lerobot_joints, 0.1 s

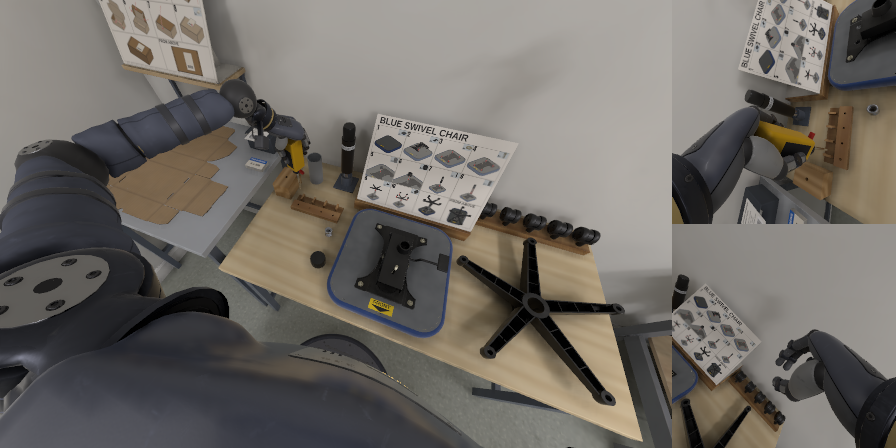R joints 65 87 -36 110 94 -61 6, 510 -384 533, 32 11 -94, 88 32 34, 17, tips 15 31 124, 23 62 125, 6 63 125, -10 40 66, -21 39 60. L joints 66 66 -69 96 82 -54 -24, 581 341 277, 14 18 -97, -68 73 4, 32, tips 31 -23 123, 18 -74 126, 4 -67 124, -13 -64 122, -28 -67 109. Torso joints 730. Base. Head 21 57. Camera 116 25 728, 51 20 -84, 36 -93 0
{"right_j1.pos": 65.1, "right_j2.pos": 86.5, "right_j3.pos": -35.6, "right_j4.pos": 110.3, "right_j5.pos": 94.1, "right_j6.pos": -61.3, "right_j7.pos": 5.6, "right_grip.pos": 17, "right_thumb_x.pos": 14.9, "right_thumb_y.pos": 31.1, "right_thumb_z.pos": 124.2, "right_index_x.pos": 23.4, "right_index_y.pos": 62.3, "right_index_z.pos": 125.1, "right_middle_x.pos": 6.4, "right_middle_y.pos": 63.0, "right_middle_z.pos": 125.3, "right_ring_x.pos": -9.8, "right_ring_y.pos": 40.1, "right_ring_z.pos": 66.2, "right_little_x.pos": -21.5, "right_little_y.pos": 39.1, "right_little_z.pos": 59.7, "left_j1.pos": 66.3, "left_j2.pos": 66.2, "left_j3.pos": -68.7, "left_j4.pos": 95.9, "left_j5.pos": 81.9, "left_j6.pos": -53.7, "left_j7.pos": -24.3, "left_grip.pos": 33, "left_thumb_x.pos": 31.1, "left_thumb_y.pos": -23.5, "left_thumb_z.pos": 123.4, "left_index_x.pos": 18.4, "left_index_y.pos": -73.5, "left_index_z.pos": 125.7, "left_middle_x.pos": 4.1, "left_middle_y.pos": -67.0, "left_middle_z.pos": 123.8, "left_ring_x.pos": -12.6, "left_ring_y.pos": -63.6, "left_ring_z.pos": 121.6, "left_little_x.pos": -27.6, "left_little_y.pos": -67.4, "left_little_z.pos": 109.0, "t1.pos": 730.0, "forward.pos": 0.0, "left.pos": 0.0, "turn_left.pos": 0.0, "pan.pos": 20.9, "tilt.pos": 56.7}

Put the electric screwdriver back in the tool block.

{"right_j1.pos": 65.2, "right_j2.pos": 86.5, "right_j3.pos": -35.5, "right_j4.pos": 110.2, "right_j5.pos": 94.2, "right_j6.pos": -61.5, "right_j7.pos": 5.6, "right_grip.pos": 18, "right_thumb_x.pos": 14.9, "right_thumb_y.pos": 30.8, "right_thumb_z.pos": 124.3, "right_index_x.pos": 23.4, "right_index_y.pos": 62.1, "right_index_z.pos": 125.1, "right_middle_x.pos": 6.4, "right_middle_y.pos": 62.6, "right_middle_z.pos": 125.3, "right_ring_x.pos": -9.8, "right_ring_y.pos": 40.0, "right_ring_z.pos": 66.2, "right_little_x.pos": -21.3, "right_little_y.pos": 39.1, "right_little_z.pos": 59.8, "left_j1.pos": 67.8, "left_j2.pos": 64.1, "left_j3.pos": -68.8, "left_j4.pos": 86.1, "left_j5.pos": 83.1, "left_j6.pos": -53.6, "left_j7.pos": -26.8, "left_grip.pos": 17, "left_thumb_x.pos": 27.1, "left_thumb_y.pos": -65.6, "left_thumb_z.pos": 103.9, "left_index_x.pos": 20.3, "left_index_y.pos": -46.1, "left_index_z.pos": 117.3, "left_middle_x.pos": 4.6, "left_middle_y.pos": -56.2, "left_middle_z.pos": 119.7, "left_ring_x.pos": -12.6, "left_ring_y.pos": -63.7, "left_ring_z.pos": 121.7, "left_little_x.pos": -27.6, "left_little_y.pos": -67.3, "left_little_z.pos": 109.0, "t1.pos": 728.9, "forward.pos": 0.0, "left.pos": 0.0, "turn_left.pos": 0.0, "pan.pos": 20.7, "tilt.pos": 56.7}
